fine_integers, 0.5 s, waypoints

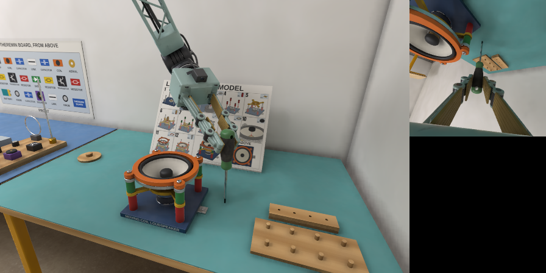R 589 -464 175, -60 -61 -51, 71 -71 1, 33. Camera 95 -565 375, 89 27 -36, 30 -95 2
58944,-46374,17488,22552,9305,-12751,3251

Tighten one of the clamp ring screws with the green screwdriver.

58592,-46731,17223,24916,10267,-9702,2850
